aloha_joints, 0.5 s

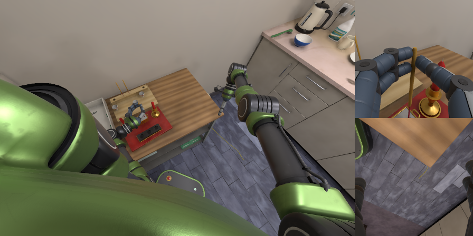R joints -12 61 15 9 -115 13, 663 -77 170, 0 0 -100, 100 0 0, 126, tips 0 -75 146, 12 74 147, -12 74 147. L joints 61 -21 106 88 -90 -5, 431 403 224, 98 19 -4, 19 -98 -2, 2, tips 0 10 145, 12 -10 146, -12 -9 147. Torso joints 704. Base. Camera 94 24 911, 44 17 -88, 35 -94 0
[1.063, -0.363, 1.846, 1.528, -1.570, -0.079, 0.02, 0.000, 0.010, 0.145, 0.012, -0.010, 0.146, -0.012, -0.009, 0.147, -0.216, 1.057, 0.264, 0.152, -2.005, 0.231, 1.00, 0.000, -0.075, 0.146, 0.012, 0.074, 0.147, -0.012, 0.074, 0.147, 0.704, 0.000, 0.000, 0.000]

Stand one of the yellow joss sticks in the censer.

[1.070, -0.347, 1.785, 1.525, -1.575, -0.124, 0.00, 0.000, 0.005, 0.144, 0.012, -0.006, 0.145, -0.012, -0.005, 0.145, -0.216, 1.057, 0.265, 0.152, -2.005, 0.232, 1.00, 0.000, -0.075, 0.146, 0.012, 0.074, 0.147, -0.012, 0.074, 0.147, 0.704, 0.000, 0.000, 0.000]
